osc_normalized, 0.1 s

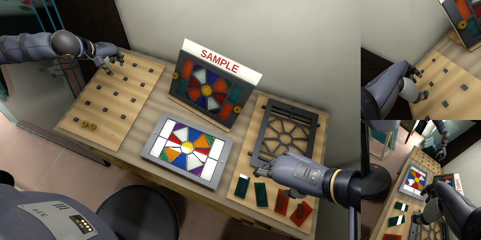R 431 -337 214, 0 0 -100, 4 100 0, 40, tips 15 8 125, 15 83 125, 6 44 74, -10 40 66, -21 39 60. L 550 304 112, 0 0 -100, -100 3 0, 25, tips 15 -19 124, 15 -75 126, 6 -43 74, -10 -40 66, -21 -39 59. Base. Camera 270 -194 708, 34 25 -91, 54 -84 -3

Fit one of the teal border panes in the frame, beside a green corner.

[-0.003, 0.040, -0.178, 0.000, -0.009, 0.085, 0.41, 0.000, 0.015, 0.000, 0.000, 0.019, 0.000, 0.000, 0.000, 0.000, 0.000, 0.000, 0.000, 0.000, 0.000, 0.000, 0.000, 0.000, 0.000, 0.000, 0.000, 0.000, 0.48, 0.000, 0.000, 0.000, 0.000, 0.000, 0.000, 0.000, 0.000, 0.000, 0.000, 0.000, 0.000, 0.000, 0.000, 0.000, 0.000, 0.000, 0.000]
